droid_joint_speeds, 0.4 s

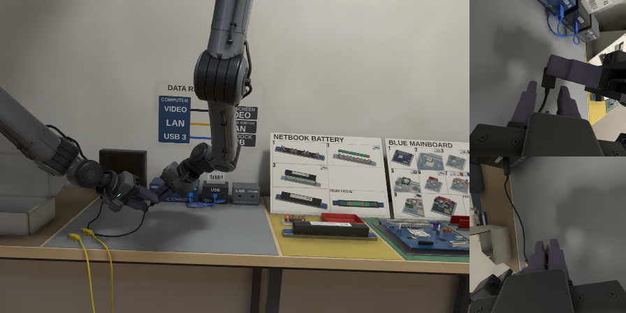R joints -11 -9 9 66 -51 -33 23, 316 -17 80, 24 70 -67, 14 -71 -69, 9. L joints -18 11 -34 71 -12 7 45, 273 -3 77, 55 -65 -53, -16 -70 69, 33. Torso joints 727. Base. Camera -668 -209 411, 98 -4 -19, -3 -100 5

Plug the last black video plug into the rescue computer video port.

[0.00, 0.00, 0.00, 0.00, 0.00, 0.00, 0.00, 1.00, 0.09, -0.08, -0.02, -0.16, 0.00, 0.03, -0.02, 0.65, 0.000, 0.000, 0.000, 0.000]
